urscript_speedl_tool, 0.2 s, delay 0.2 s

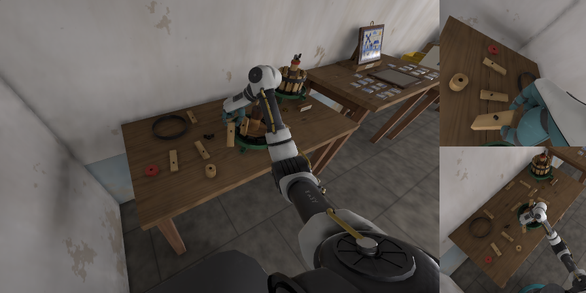R 59 434 547, -1 99 11, -100 -1 0, 16, tips 15 24 124, 15 67 126, 6 44 67, -10 42 60, -22 41 54. Base. Head -26 43. Camera 632, 2 72 69, 100 -2 0

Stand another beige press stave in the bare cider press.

speedl(in_tool([-0.005, -0.065, -0.033, 0.02, -0.13, 0.21]), a=5)
rq_move(251)
set_thumb([0.000, 0.000, 0.000])
set_index([0.000, 0.000, 0.000])
set_middle([0.000, 0.000, 0.000])
set_ring([0.000, 0.000, 0.000])
set_little([0.000, 0.000, 0.000])
set_base([0.000, 0.000, 0.00])
set_head([0.00, 0.00])
